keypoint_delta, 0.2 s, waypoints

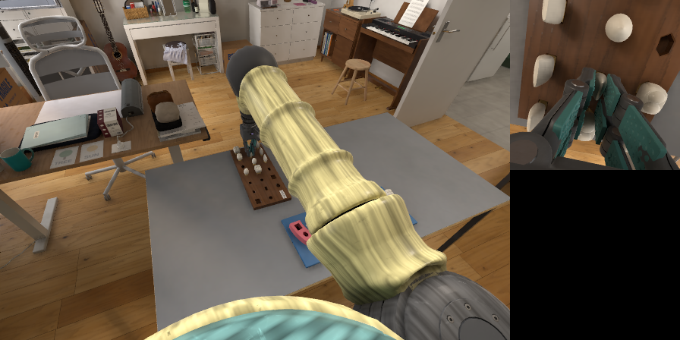R -25 761 897, -1 100 -1, -95 -1 -32, 12. Base. Head -30 45. Camera 810, 0 71 71, 100 0 0

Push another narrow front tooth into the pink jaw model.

R502501501489501497511501504 B500500500 E499500
